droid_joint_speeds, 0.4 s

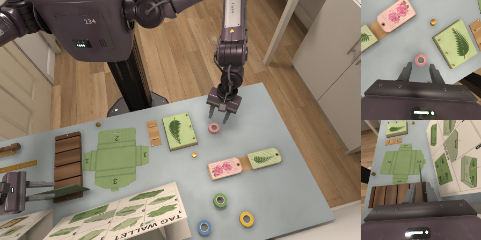R joints 106 15 -137 49 -26 74 -123, 638 -86 135, -22 61 -77, 96 26 -7, 26. L joints 37 114 -49 117 -61 17 -97, 354 472 96, 19 -12 -97, -39 -92 4, 46. Torso joints 674. Base. Camera 768 359 849, -47 -4 -88, -1 100 -4

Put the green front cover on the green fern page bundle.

[-0.06, -0.01, -0.01, -0.01, 0.03, -0.05, -0.01, 1.00, 0.00, 0.00, 0.00, 0.00, 0.00, 0.00, 0.00, 0.58, 0.000, 0.000, 0.000, 0.000]
